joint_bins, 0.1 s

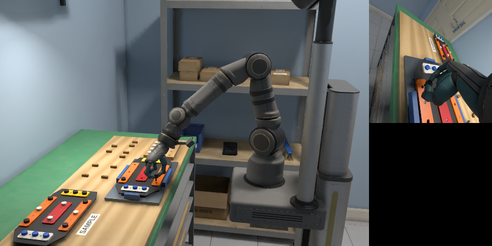R joints 27 6 43 126 39 21 -63, 428 166 61, 0 0 -100, 71 70 0, 4, tips 15 27 90, 15 51 91, 5 37 53. Torso joints 496. Base. Camera 155 1283 608, 15 -94 -30, -99 -16 1

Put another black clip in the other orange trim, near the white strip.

128 128 128 128 128 128 128 0 128 128 128 128 128 128 128 128 128 128 128 128 128
